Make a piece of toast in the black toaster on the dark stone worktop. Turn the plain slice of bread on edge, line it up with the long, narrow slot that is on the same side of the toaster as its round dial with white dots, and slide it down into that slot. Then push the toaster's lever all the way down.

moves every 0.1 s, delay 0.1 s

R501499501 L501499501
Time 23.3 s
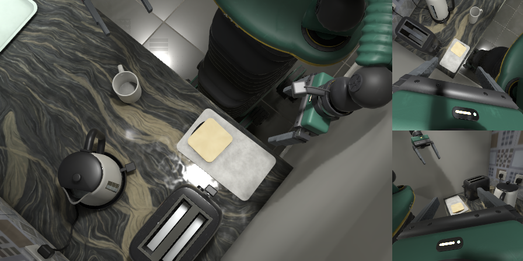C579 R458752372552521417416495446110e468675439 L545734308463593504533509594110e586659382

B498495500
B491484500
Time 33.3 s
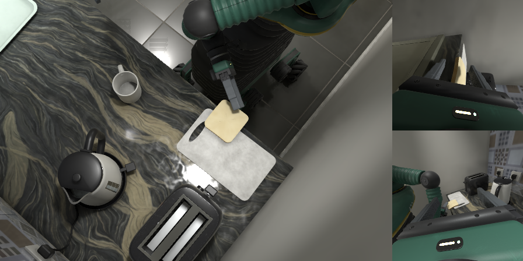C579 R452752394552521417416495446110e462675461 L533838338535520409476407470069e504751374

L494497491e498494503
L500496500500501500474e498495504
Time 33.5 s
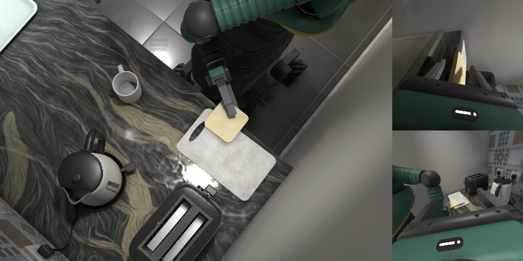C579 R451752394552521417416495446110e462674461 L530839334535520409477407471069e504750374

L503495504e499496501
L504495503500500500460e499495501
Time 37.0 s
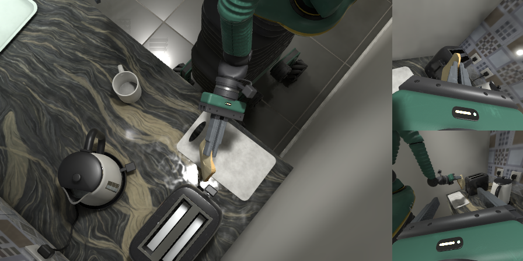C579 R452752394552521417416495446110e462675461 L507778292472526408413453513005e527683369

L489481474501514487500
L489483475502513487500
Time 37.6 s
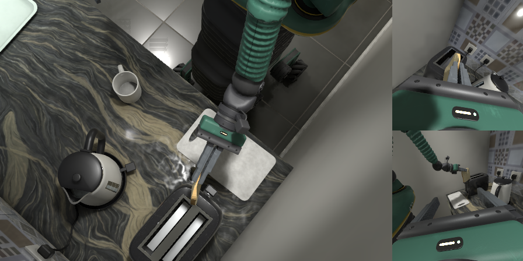C579 R452752394552521417416495446110e462675461 L499768275455539420411479539005e542674367

L485492474502514488500
L484494474501514488500
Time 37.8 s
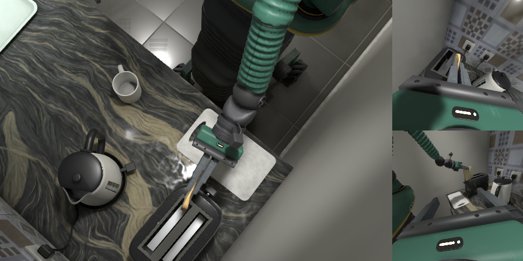C579 R452752394552521417416495446110e462675461 L495766269451545425414486548005e544673365

L482497475501513489500
L481498475501511491500e514511471
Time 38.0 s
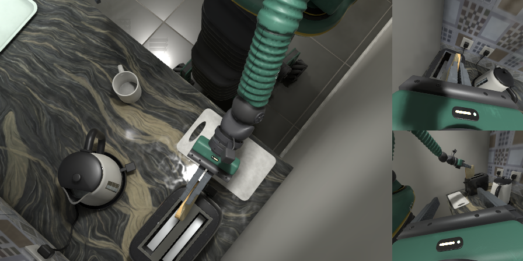C579 R452752394552521417416495446110e462675461 L492765263448550431418494557005e546674361

L481499475501506495500
L482500476
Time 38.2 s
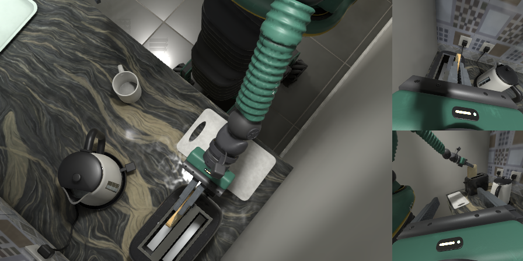C579 R452752394552521417416495446110e462675461 L488765257447555435423500563005e549676355

L482501481
L485501486
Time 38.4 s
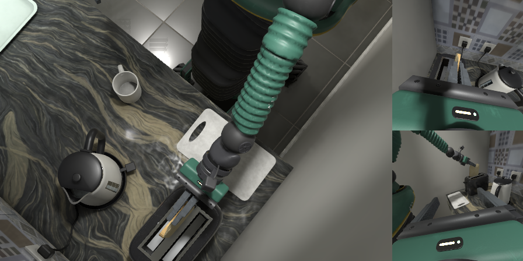C579 R452752394552521417416495446110e462675461 L484765251447556436424501565005e550680350

L491500493
hold
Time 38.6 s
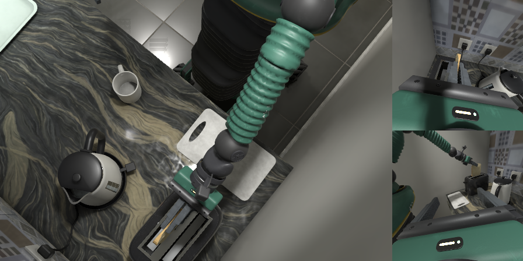C579 R452752394552521417416495446110e462675461 L481766247447556436424501565005e550683347

hold
hold
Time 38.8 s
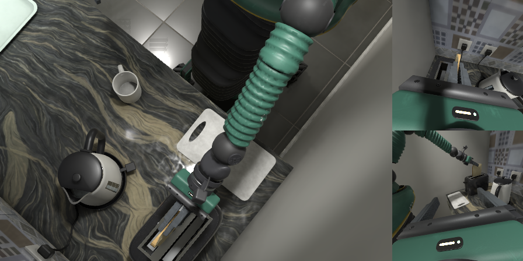C579 R452752394552521417416495446110e462675461 L480766246447556437424500565005e550683346

hold
hold
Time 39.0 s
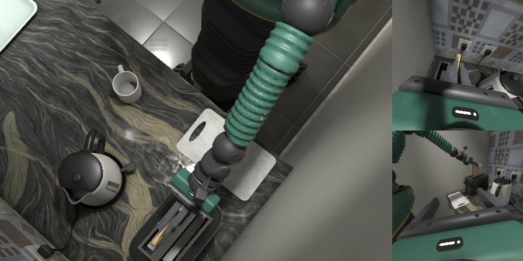C579 R452752394552521417416495446110e462675461 L480766247446556437424500565005e550683346

L500500502
L500500503
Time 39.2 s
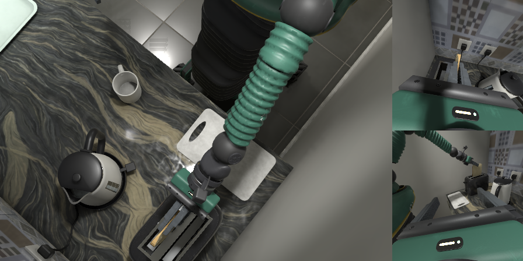C579 R452752394552521417416495446110e462675461 L480766247446556437424500565005e550683346

hold
L500498502
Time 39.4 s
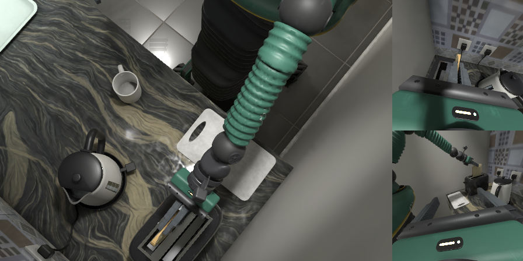C579 R452752394552521417416495446110e462675461 L480766247446556437424500565005e549683346

hold
hold
hold
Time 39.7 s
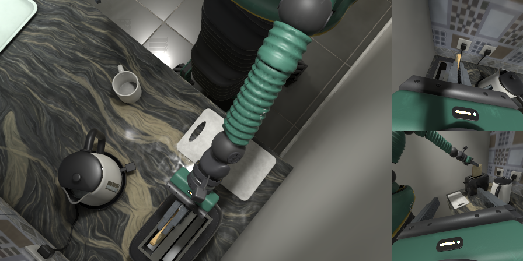C579 R452752394552521417416495446110e462675461 L480766247446556437424500565005e549683347

L500504501
L499511502
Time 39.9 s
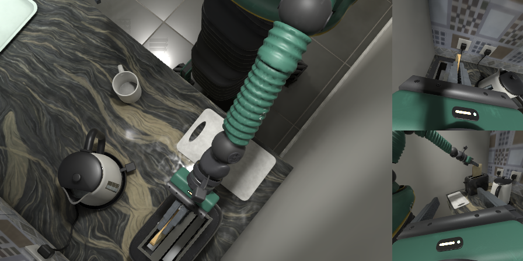C579 R452752394552521417416495446110e462675461 L480766247446556437424500565005e549683347

L500517501
L500520501
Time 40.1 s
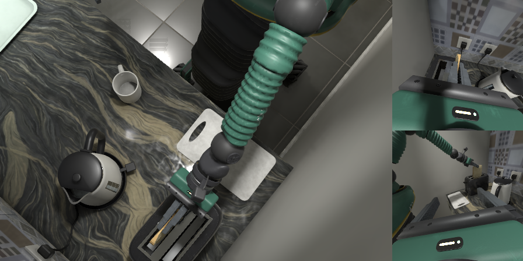C579 R452752394552521417416495446110e462675461 L479770248446556437424500565005e547685346

L501522501
L501523501
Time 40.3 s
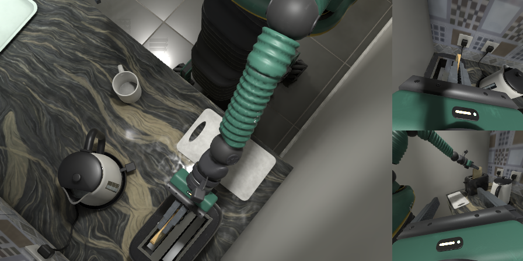C579 R452752394552521417416495446110e462675461 L479775248446556437424500565005e544687346

L501523501
L502520501
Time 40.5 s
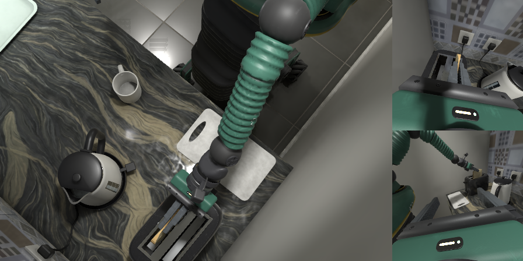C579 R452752394552521417416495446110e462675461 L479780248446556437424500565005e541690345

L501516501
L501512501
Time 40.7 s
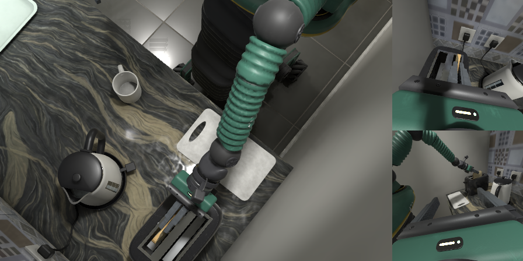C579 R452752394552521417416495446110e462674461 L479785247446556437424500565005e539693344

L501506501
hold
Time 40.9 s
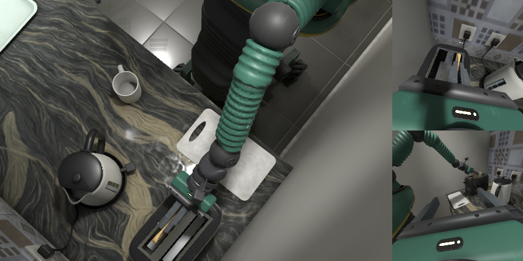C579 R452752394552521417416495446110e462674461 L479787248446556437424500565005e537695344

hold
hold
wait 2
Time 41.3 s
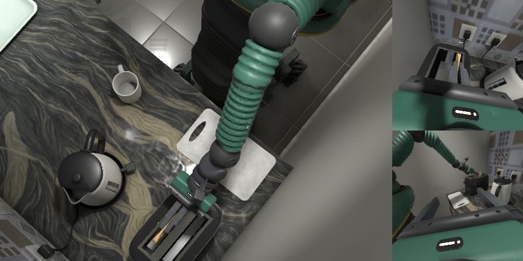C579 R452752394552521417416495446110e462675461 L479787247446556437424500565005e537695344

L502498500
hold
hold
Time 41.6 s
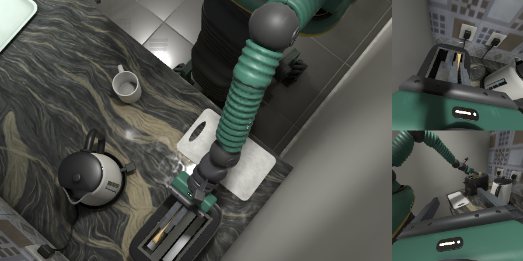C579 R452752394552521417416495446110e462675461 L479787247446556437424500565005e537695344

hold
L501498501500500500527
hold
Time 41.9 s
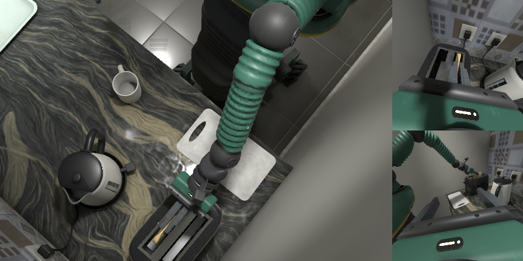C579 R452752394552521417416495446110e462675461 L479787247446556437424500565005e537695344

L501499501
hold
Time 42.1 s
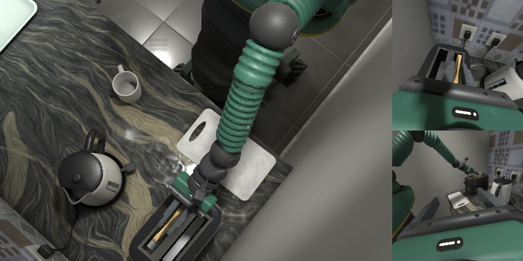C579 R452752394552521417416495446110e462675461 L479787247446556437424500565027e537695344

L505495505
L511489512
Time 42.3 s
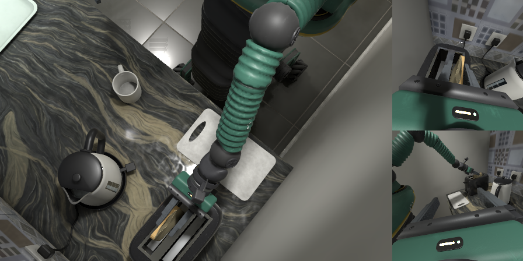C579 R452752394552521417416495446110e462675461 L479787247446556437424500565032e537695344

L519485520e508480512
L525483527e511476515
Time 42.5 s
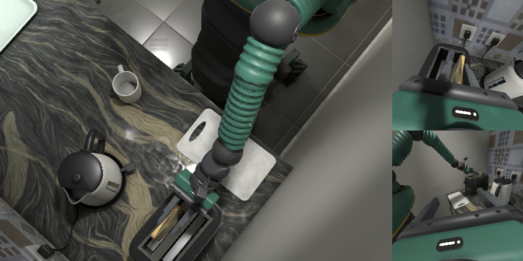C579 R452752394552521417416495446110e462675461 L481785249446556437424500565032e538692346

L530485529499500501500e512476516
L534491529
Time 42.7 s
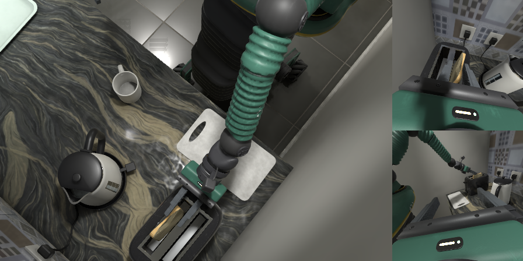C579 R452752394552521417416495446110e462675461 L486782255446555436424500565032e540687349

L537498528499500501468
L538504527
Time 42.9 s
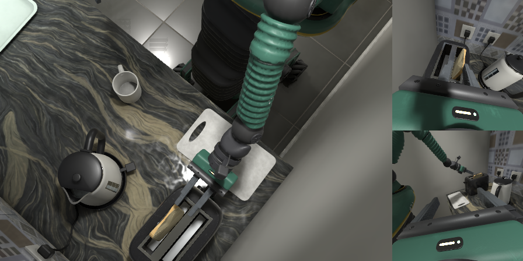C579 R452752394552521417416495446110e462675461 L493780261446554436424500564032e543682353

L535515523
L528527517500500500500
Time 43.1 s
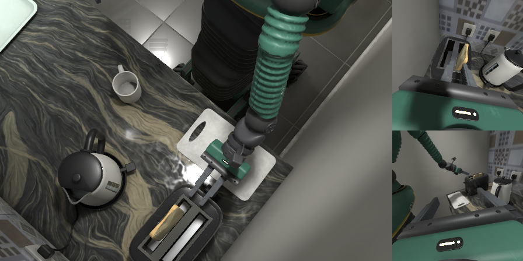C579 R452752394552521417416495446110e462675461 L501781267446553435423500564016e545679355

L518533510
L508533504
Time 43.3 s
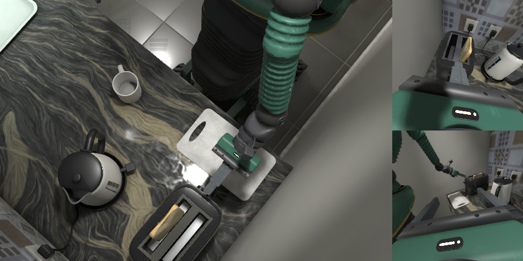C579 R452752394552521417416495446110e462675461 L506785271446553435423500564000e544681352

L502530501e480527487
L500526501
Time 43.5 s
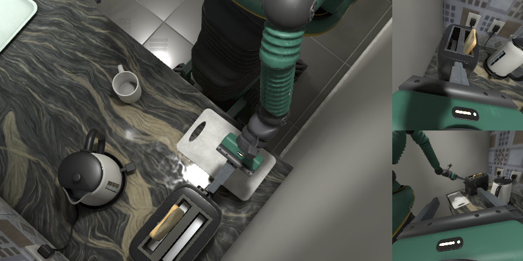C579 R452752394552521417416495446110e462675461 L509792272446553435423500564000e541686349

L501523501
L502525502e483527493
